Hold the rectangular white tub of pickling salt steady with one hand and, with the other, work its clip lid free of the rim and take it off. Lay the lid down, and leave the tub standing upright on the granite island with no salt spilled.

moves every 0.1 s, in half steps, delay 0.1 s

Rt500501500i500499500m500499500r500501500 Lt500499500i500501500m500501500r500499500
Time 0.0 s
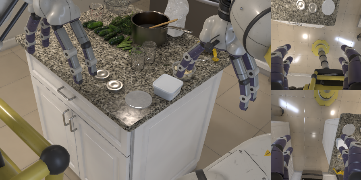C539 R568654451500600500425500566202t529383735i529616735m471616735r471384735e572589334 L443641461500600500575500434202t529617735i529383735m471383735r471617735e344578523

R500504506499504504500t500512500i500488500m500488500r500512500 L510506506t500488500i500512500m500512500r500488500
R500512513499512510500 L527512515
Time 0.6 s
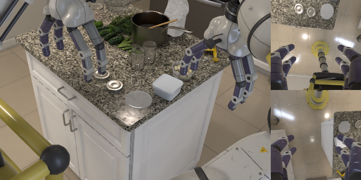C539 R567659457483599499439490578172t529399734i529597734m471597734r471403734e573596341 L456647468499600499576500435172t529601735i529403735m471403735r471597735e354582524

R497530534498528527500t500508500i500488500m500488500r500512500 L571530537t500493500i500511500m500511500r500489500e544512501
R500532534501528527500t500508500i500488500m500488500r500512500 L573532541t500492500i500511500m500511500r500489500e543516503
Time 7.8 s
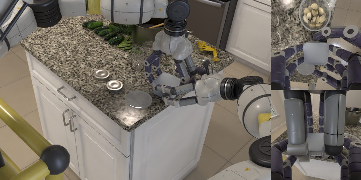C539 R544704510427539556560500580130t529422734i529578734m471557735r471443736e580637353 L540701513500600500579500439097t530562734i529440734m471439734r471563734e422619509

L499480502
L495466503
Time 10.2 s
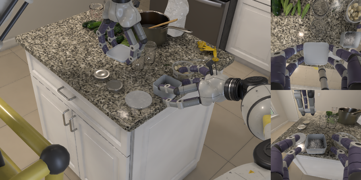C539 R549701507427539556561500579130t529422734i529578735m471578735r471422735e582635350 L488682538502600501579499439097t530562734i529440734m471439734r471563734e369607534

R558446455e508468470 L398500544
R555438461e501456477 L397500546
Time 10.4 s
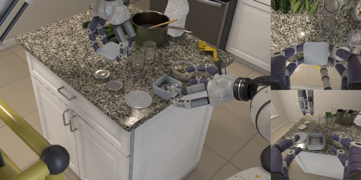C539 R555696502427539557561500579130t529422734i529578735m471578735r471422735e584632345 L477682542502600501579499439097t530562734i529440734m471439734r471563734e358607536

R544432467e496452486 L400502546
R538434472e494454489 L399500547
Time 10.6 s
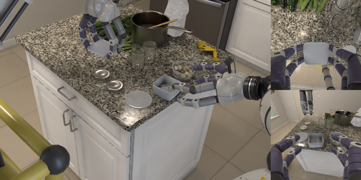C539 R561690497427539557562500579130t529422734i529578735m471578735r471422735e584628342 L467682547502600501579499439097t530562734i529440734m471439734r471563734e348608538

R528444479e491460495 L401504544
R522458487e492470501 L405524542
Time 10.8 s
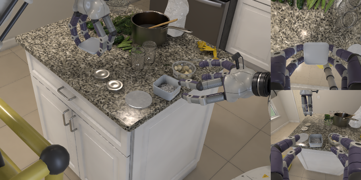C539 R565683494427539557561500579130t529422734i529578735m471578735r471422735e584623340 L456682552502600501579499439097t530562734i529440734m471439734r471563734e338610539

R512470492e493480502 L415548537
R505486497 L442576527
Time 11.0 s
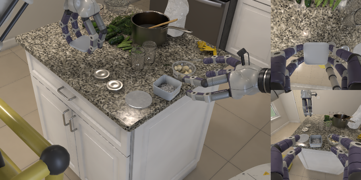C539 R568678492427539557561500579130t529422734i529578735m471578735r471422735e583619339 L446683556502600500579499439097t530562734i529440734m471439734r471563734e329612539

L468592515
L489592506
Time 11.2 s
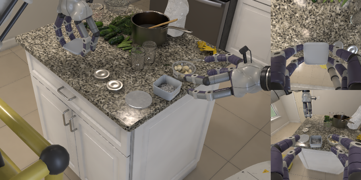C539 R568677492427539556561500579130t529422734i529578735m471578735r471422735e583618339 L439693560501600500579499439097t530562734i529440734m471439734r471563734e321619540

L497580500e500524506
L500560500e502516504
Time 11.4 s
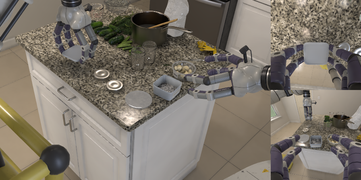C539 R568677492427539556561500579130t529422734i529578735m471578735r471422735e583618339 L438703560500600500579500439097t530562734i529440734m471439734r471563734e321622541

R500500500 L500542500e497514503
L500526500e496508502
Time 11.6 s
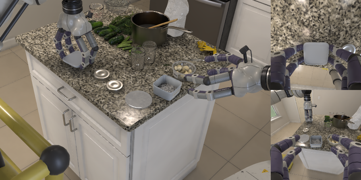C539 R568677492427539556561500579130t529422734i529578735m471578735r471422735e583618340 L438708560500600500579500439097t530562734i529440734m471439734r471563734e322623541

L498518499
hold
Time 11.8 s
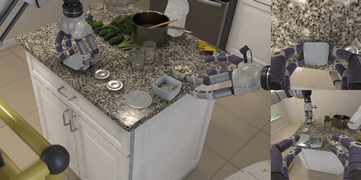C539 R568677492427539556561500580130t529422734i529578735m471578735r471422735e583618340 L438711560500600500579500439097t530562734i529440734m471439734r471563734e321624541

L500508500
hold
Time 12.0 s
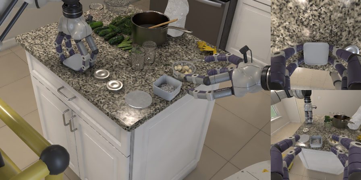C539 R568677492427539556561500579130t529422734i529578735m471578735r471422735e583618340 L438711560500600500579500439097t530562734i529440734m471439734r471563734e321624541

hold
L500500500
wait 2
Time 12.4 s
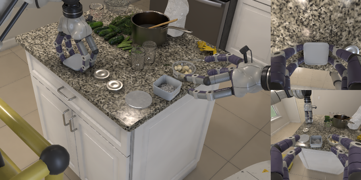C539 R568677492427539556561500579130t529422734i529578735m471578735r471422735e583618339 L438711560500600500579500439097t530562734i529440734m471439734r471563734e321624541

hold
Lt500487499i500518498m500519498r500481498
Lt500498500i500503500m500503500r500497500
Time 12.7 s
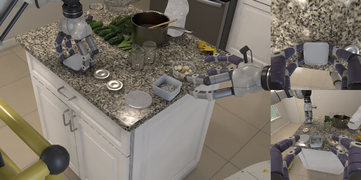C539 R568677492427539556561500579130t529422734i529578735m471578735r471422735e583618339 L438711560500600500579500439098t530563735i529439735m471439734r471563734e321624541

Lt500502500i500498500m500498500r500502500
Lt500504500i500496500m500496500r500503500
Lt500507500i500491500m500492500r500507500
Lt500510500i500488500m500489500r500510500
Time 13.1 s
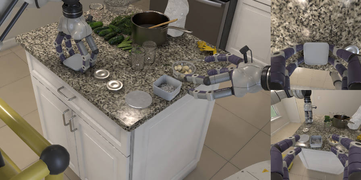C539 R568677492427539556561500579130t529422734i529578735m471578735r471422735e583618340 L438711560500600500579500439103t530566735i529437734m471436734r471566734e321624541

Lt500506500i500488500m500489500r500508500
Lt500502500m500492500r500503500
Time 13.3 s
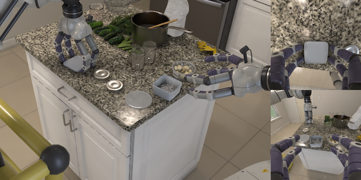C539 R568677492427539556561500579130t529422734i529578735m471578735r471422735e583618340 L438711560500600500579500439118t530572735i529429735m471429734r471572734e321624541

L500498500i500499500r500499500
L500492500i500502500
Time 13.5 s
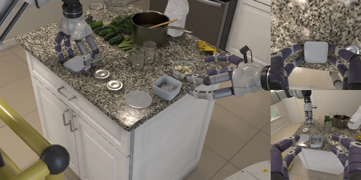C539 R568677492427539556561500579130t529422734i529578735m471578735r471422735e583618340 L438711560500600500579500439123t530573735i529424735m471425734r471574734e321624541

L500480500i500503500m500502500
L500460500m500503500
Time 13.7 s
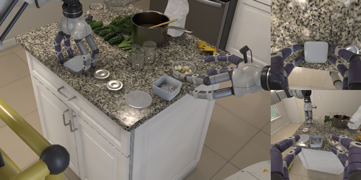C539 R568677492427539556561500579130t529422734i529578735m471578735r471422735e583618340 L438710560500600500579500439121t530573735i529426735m471424735r471573734e321623541

L500442500m500504500
L501426498
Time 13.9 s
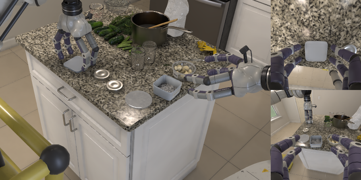C539 R568677492427539556561500579130t529422734i529578735m471578735r471422735e583618340 L438705560500600500579500439120t530573735i529427735m471426734r471573734e321622541

L501416498e507466492
L500414500e511460491
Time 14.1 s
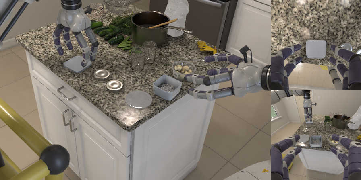C539 R568677492427539556561500579130t529422734i529578735m471578735r471422735e583618340 L438699560501600500579500439120t530573735i529427735m471427734r471573734e321620540

L500422500
L500438500
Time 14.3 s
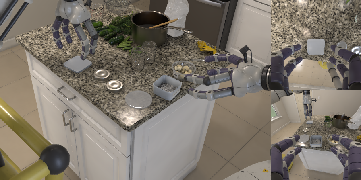C539 R568677492427539556561500579130t529422734i529578735m471578735r471422735e583618340 L438690560501600500579499439120t530573735i529427735m471427735r471573734e321616539

L500460500
hold
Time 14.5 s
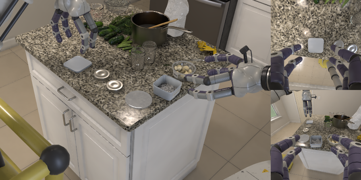C539 R568677492427539556561500579130t529422734i529578735m471578735r471422735e583618340 L438683560501600500579499439120t530573735i529427735m471427735r471573734e322614539

L502496501
hold
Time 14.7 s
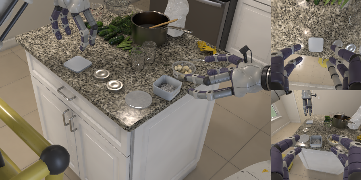C539 R568677492427539556561500579130t529422734i529578735m471578735r471422735e583618340 L438680560501600500579500439120t530573735i529427735m471427735r471573734e322613538

hold
hold
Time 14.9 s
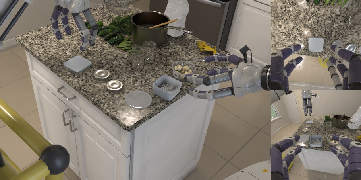C539 R568677492427539556561500579130t529422734i529578735m471578735r471422735e583618340 L438681560500600500579500439120t530573735i529427735m471427735r471573734e323613539

hold
hold
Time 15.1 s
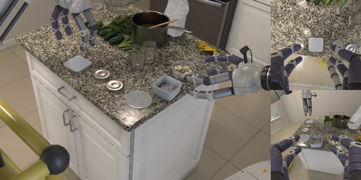C539 R568677492427539556561500579130t529422734i529578735m471578735r471422735e583618340 L438681560500600500579500439120t530573735i529427735m471427735r471573734e323613539

hold
hold
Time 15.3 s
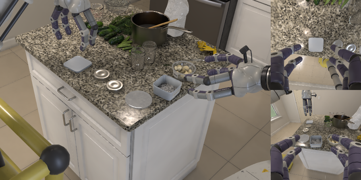C539 R568677492427539556561500579130t529422734i529578735m471578735r471422735e583618340 L438681560500600500579500439120t530573735i529427735m471427735r471573734e323613539

hold
hold
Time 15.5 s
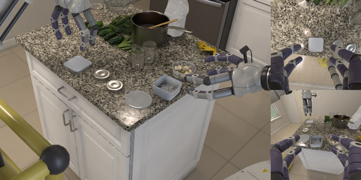C539 R568677492427539556561500579130t529422734i529578735m471578735r471422735e583618340 L438681560500600500579500439120t530573735i529427735m471427735r471573734e323613539

hold
